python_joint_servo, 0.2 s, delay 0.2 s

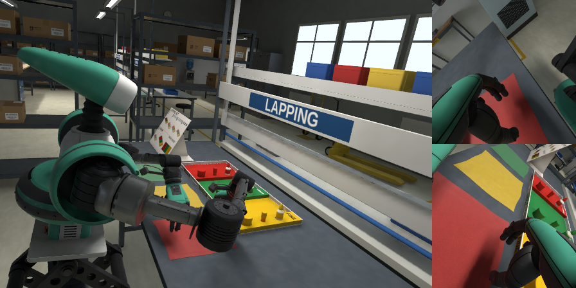R joints 83 33 -84 89 102 -58 -40, 491 4 914, -1 0 -100, 2 100 0, 57, tips 15 11 124, 23 83 125, 7 83 125, -10 40 66, -21 39 60. L joints 49 46 -59 133 73 -70 -16, 300 9 914, 0 0 -100, -1 100 0, 57, tips 15 -10 124, 24 -82 125, 6 -83 126, -10 -40 66, -21 -39 59. Torso joints 264. Base. Camera -1 -888 1491, 43 86 -27, 90 -41 11
right.servo_j([1.442, 0.573, -1.474, 1.547, 1.780, -1.013, -0.702])
right.gripper.move(0.057)
right.move_thumb(0.015, 0.011, 0.124)
right.move_index(0.023, 0.083, 0.125)
right.move_middle(0.007, 0.083, 0.125)
right.move_ring(-0.010, 0.040, 0.066)
right.move_little(-0.021, 0.039, 0.060)
left.servo_j([0.849, 0.804, -1.022, 2.320, 1.272, -1.224, -0.280])
left.gripper.move(0.057)
left.move_thumb(0.015, -0.010, 0.124)
left.move_index(0.024, -0.082, 0.125)
left.move_middle(0.006, -0.083, 0.126)
left.move_ring(-0.010, -0.040, 0.066)
left.move_little(-0.021, -0.039, 0.059)
torso.move(0.264)
base.move(0.000, 0.000, 0.000)

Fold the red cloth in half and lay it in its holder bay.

right.servo_j([1.426, 0.553, -1.473, 1.524, 1.782, -1.009, -0.735])
right.move_ring(-0.010, 0.040, 0.067)
left.servo_j([0.842, 0.804, -1.029, 2.319, 1.272, -1.220, -0.299])
left.move_ring(-0.010, -0.040, 0.065)
